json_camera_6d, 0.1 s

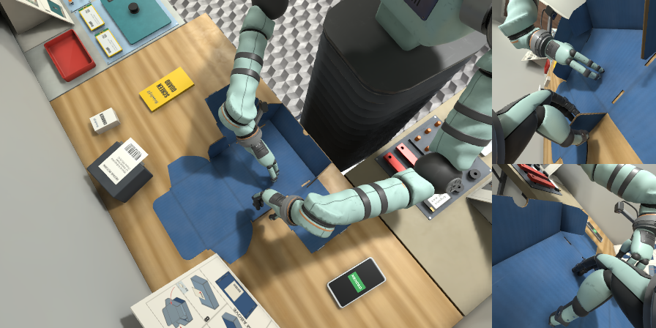R 55 2 871, 5 33 94, 57 76 -30, 75, tips 12 -5 104, 18 81 106, 3 84 104. L 52 120 791, -20 52 83, 68 68 -26, 27, tips 13 -20 105, 17 -60 106, 3 -59 106. Base. Camera 841, -5 -32 -95
{"right": {"position": [0.055, 0.002, 0.871], "rotation": [0.820, -0.552, 0.148, 0.569, 0.764, -0.304], "gripper": 0.075, "thumb": [0.012, -0.005, 0.104], "index": [0.018, 0.081, 0.106], "middle": [0.003, 0.084, 0.104]}, "left": {"position": [0.052, 0.120, 0.791], "rotation": [0.703, -0.513, 0.493, 0.682, 0.682, -0.263], "gripper": 0.027, "thumb": [0.013, -0.020, 0.105], "index": [0.017, -0.060, 0.106], "middle": [0.003, -0.059, 0.106]}, "base": [0.000, 0.000, 0.000]}

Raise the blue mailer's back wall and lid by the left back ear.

{"right": {"position": [0.055, 0.004, 0.885], "rotation": [0.821, -0.553, 0.143, 0.569, 0.770, -0.289], "gripper": 0.072, "thumb": [0.012, -0.003, 0.105], "index": [0.018, 0.082, 0.106], "middle": [0.003, 0.082, 0.105]}, "left": {"position": [0.053, 0.125, 0.805], "rotation": [0.702, -0.513, 0.494, 0.683, 0.682, -0.262], "gripper": 0.019, "thumb": [0.013, -0.022, 0.105], "index": [0.018, -0.057, 0.106], "middle": [0.003, -0.056, 0.106]}, "base": [0.000, 0.000, 0.000]}
